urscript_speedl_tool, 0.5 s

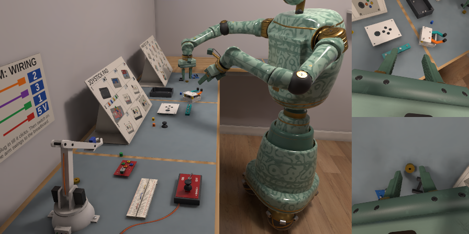R 69 537 1771, 0 100 1, -93 0 -36, 38. L 138 405 1276, -51 69 51, 71 0 70, 54. Base. Camera 1372, 0 43 90, 100 1 0

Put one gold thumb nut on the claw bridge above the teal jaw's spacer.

speedl(in_tool([0.007, 0.001, 0.034, -0.01, 0.00, -0.01]), a=5) # right
rq_move(167) # right
speedl(in_tool([0.000, 0.000, 0.000, 0.00, 0.00, 0.00]), a=5) # left
rq_move(130) # left
set_base([0.000, 0.000, 0.000])
